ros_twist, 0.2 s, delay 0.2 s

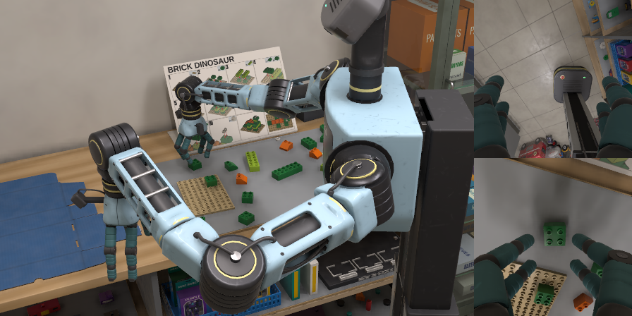R 499 -555 61, 0 0 -100, -76 -65 0, 44, tips 19 -30 131, 19 30 131, -19 30 131, -19 -30 131. L 489 228 297, 0 0 -100, 0 -100 0, 112, tips 19 66 131, 19 -66 131, -19 -66 131, -19 66 131. Base. Camera 184 1136 1012, 9 -87 -49, -100 -9 -4

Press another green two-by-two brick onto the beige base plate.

right_twist: {linear: {x: -0.012, y: 0.006, z: -0.042}, angular: {x: 0.00, y: 0.00, z: 0.04}}
right_gripper: {position: 0.043}
right_thumb: {thumb_x: 0.000, thumb_y: 0.000, thumb_z: 0.000}
right_index: {index_x: 0.000, index_y: -0.006, index_z: 0.000}
right_middle: {middle_x: 0.000, middle_y: 0.000, middle_z: 0.000}
right_ring: {ring_x: 0.000, ring_y: 0.000, ring_z: 0.000}
left_twist: {linear: {x: 0.000, y: 0.000, z: 0.000}, angular: {x: 0.00, y: 0.00, z: 0.00}}
left_gripper: {position: 0.112}
left_thumb: {thumb_x: 0.000, thumb_y: 0.000, thumb_z: 0.000}
left_index: {index_x: 0.000, index_y: 0.000, index_z: 0.000}
left_middle: {middle_x: 0.000, middle_y: 0.000, middle_z: 0.000}
left_ring: {ring_x: 0.000, ring_y: 0.000, ring_z: 0.000}
cmd_vel: {linear: {x: 0.000, y: 0.000}, angular: {z: 0.00}}
